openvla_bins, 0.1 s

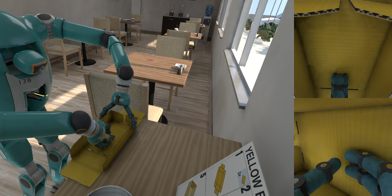R -174 176 756, 17 43 89, -31 88 -36, 4, tips 0 -11 146, 12 10 146, -12 10 147. L -138 115 807, -18 97 18, 93 23 -30, 126, tips 0 85 138, 12 -90 137, -12 -84 139. Base. Camera 553, 6 -87 -48

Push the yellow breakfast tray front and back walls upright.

128 128 128 128 128 128 36 128 128 128 128 128 128 128 128 128 128 128 128 128 128 128 255 128 124 130 128 132 130 128 132 130 128 128 128
